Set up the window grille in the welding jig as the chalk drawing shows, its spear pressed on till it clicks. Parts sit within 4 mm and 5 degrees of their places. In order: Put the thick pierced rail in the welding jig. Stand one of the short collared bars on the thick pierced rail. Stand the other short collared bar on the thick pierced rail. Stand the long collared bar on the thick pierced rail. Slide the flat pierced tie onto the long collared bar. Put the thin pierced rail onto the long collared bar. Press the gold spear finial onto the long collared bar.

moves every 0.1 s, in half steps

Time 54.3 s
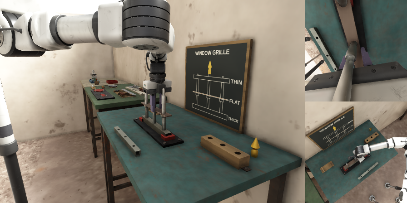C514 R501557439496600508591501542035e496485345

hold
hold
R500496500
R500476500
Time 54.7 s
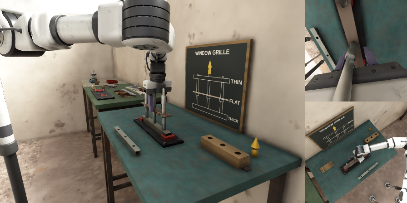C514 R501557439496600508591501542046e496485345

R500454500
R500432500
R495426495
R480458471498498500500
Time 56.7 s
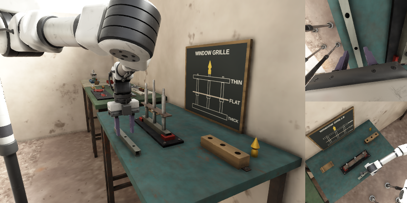C514 R469574417499600500589500547046e490490332

R497516505
R497520505
R498522502e499520506
R500524500e498518502
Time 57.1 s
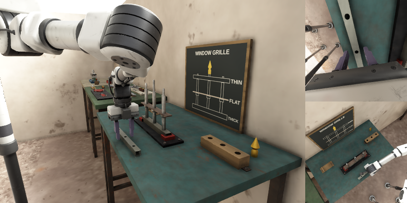C514 R468578417499600500588501547046e491493333

R502520500e498514500
R500512498
hold
hold
R500498500500500500460
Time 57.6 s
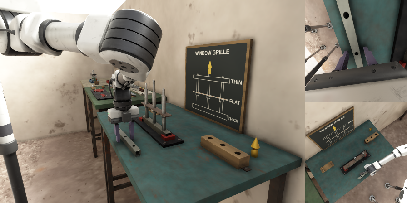C514 R469580417499600500589501547046e490495333

R500500500500500500460
R500500500500500500460
hold
hold
R500500500500500498466
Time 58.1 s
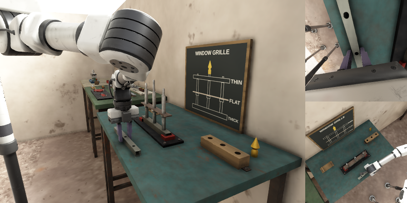C514 R469580417499600500589501547020e490495333

R500500500
hold
hold
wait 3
R500488500
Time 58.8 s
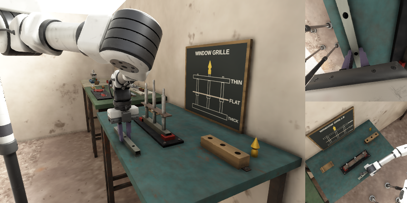C514 R469580417500600500588500547020e490495334

R500472502
R501448504
R503426505500500502500
R508410509500502502500
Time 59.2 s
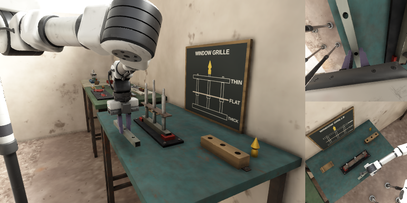C514 R469570418500600500589500546020e491488333

R511402514
R517400521500502500500e504454507
R522402528500502500500e506458517
R529406533500502500500e508460521
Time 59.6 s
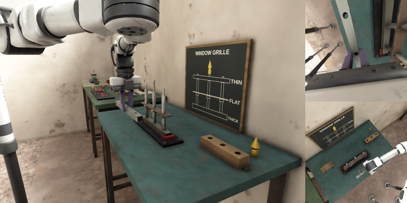C514 R473549422500600500589500545020e491478334

R532410538500502500500e510458529
R538412543500504500500
R540416545
R543422548500502500500
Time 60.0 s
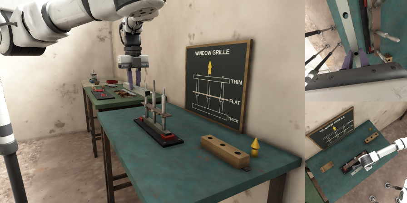C514 R481530431499600499590501543020e494469342

R543430548502502500500
R535444540
R524462528
R513480514
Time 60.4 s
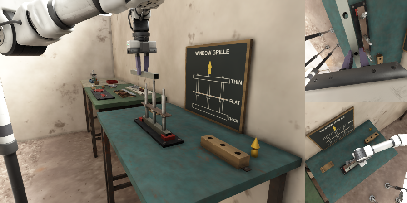C514 R488518439499600500591500542020e495463349

hold
hold
hold
hold
R522504510
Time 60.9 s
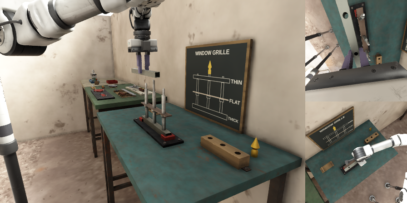C514 R489517440500600500591500542020e495463350

R543508520
R545510519
R534512515
R522512510
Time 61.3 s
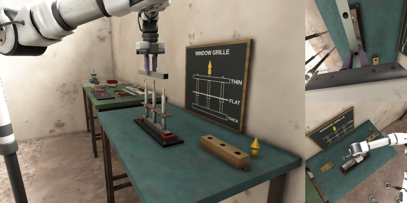C514 R497519444499600500591501542020e497465354

R513514505
R504518501
R500524500
R500530500
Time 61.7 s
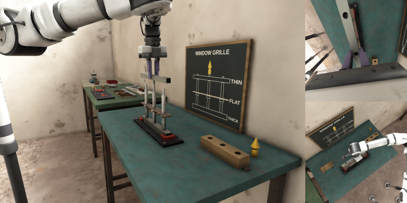C514 R499524445500600500591500542020e497467354

R500532500
R500530500
R500524500
R500528500
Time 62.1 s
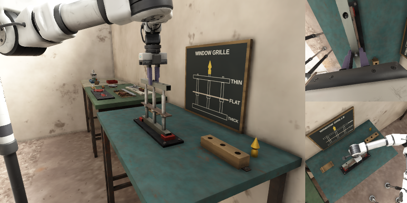C514 R499530445500600500591500542020e498470354

R500532500
R500526500
R500514500
R498504500
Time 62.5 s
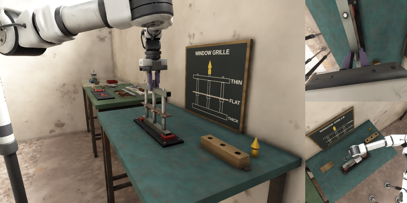C514 R499536445500600500591500542020e498472354

hold
hold
hold
R500502500500500500521
hold
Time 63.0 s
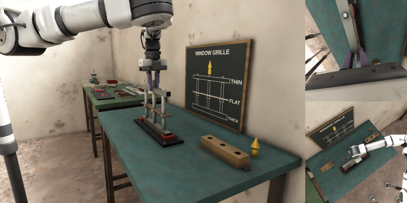C514 R498536445500600500591500542020e499472355

hold
hold
hold
hold
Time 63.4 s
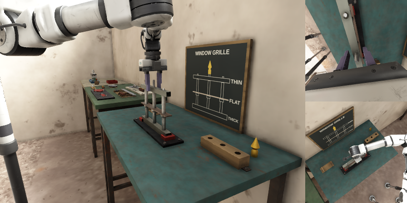C514 R498536445500600500591500542041e499472355

R500490500
R500472500
R500452500
R500436500
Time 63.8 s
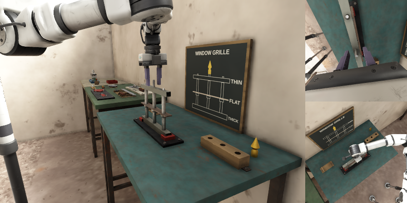C514 R498529445500600500591500542041e498470354

R520444486500502500508
R555474460
R579504439
R588520433
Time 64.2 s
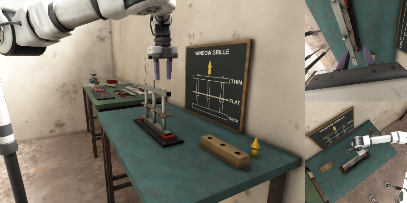C514 R511525435500600500591500542041e496467348

R587524435
R587526435e491528465
R587528435
R586530433
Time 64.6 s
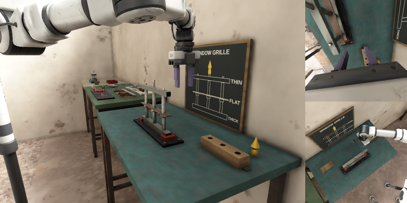C514 R530530422499600500591500542049e494473340

R587528435
R587526435
R587528435
R587528435
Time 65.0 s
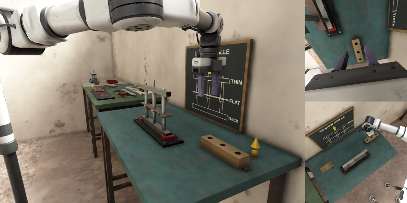C514 R549537408499600500591500542049e493477337

R585530436
R583532436
R583540438
R582546440
